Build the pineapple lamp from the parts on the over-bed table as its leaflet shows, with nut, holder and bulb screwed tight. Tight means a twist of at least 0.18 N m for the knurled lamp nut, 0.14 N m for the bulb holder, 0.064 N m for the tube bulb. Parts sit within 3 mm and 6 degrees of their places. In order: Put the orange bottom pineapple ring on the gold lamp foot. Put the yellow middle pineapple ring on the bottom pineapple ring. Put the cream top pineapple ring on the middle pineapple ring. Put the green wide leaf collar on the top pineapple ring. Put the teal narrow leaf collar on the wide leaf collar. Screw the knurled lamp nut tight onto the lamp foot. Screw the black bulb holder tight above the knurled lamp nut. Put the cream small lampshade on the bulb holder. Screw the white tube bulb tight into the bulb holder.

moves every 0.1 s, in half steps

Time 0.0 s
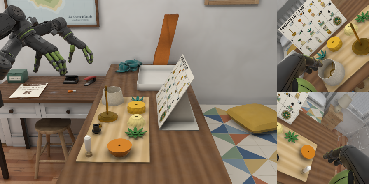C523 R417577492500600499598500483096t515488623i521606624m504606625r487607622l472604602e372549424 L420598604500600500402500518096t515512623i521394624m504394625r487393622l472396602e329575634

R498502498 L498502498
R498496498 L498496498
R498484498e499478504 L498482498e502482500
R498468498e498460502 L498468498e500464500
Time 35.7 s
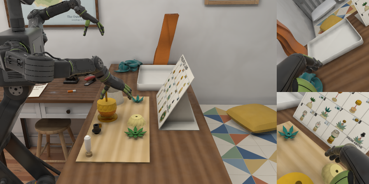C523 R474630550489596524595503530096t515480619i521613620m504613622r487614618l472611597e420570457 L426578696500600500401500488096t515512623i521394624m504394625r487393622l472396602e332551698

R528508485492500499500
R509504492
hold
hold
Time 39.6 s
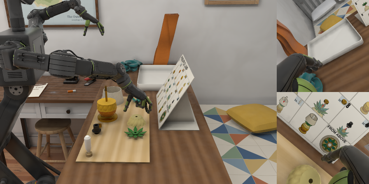C523 R499643542492600500600508504094t515491624i523598627m506603625r490540566l479539559e434572474 L426578696500600500401500488096t515512623i521394624m504394625r487393622l472396602e332551698

R499502504500514500500
hold
R500504498500502500500
hold
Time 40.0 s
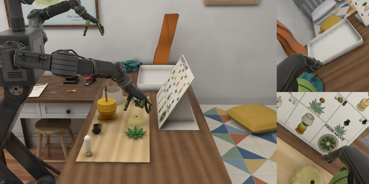C523 R499643543492600500600508497094t515491624i523598627m506603625r490540566l479539559e435572476 L426577696500600500401500488096t515512623i521394624m504394625r487393622l472396602e332551698

hold
R499508496
R499516496
R499532496e521502539
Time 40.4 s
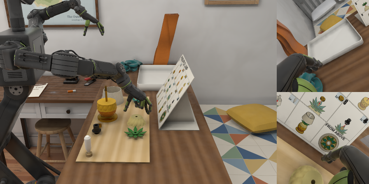C523 R499644543492600500600508497094t515491624i523598627m506603625r490540566l479539559e435573476 L426577696500600500401500488096t515512623i521394624m504394625r487393622l472396602e332551698

R502546498e524508545
R506552497
R511548496
R522538496
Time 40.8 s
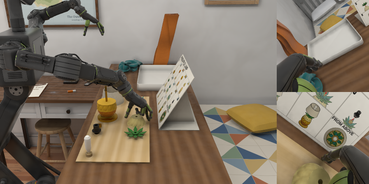C523 R500654543492600500600508497094t515491624i523598627m506603625r490540566l479539559e437577479 L426577696500600500401500488096t515512623i521394624m504394625r487393622l472396602e332551698

R528526497
R520522499
R512522498
R506520497t501505501
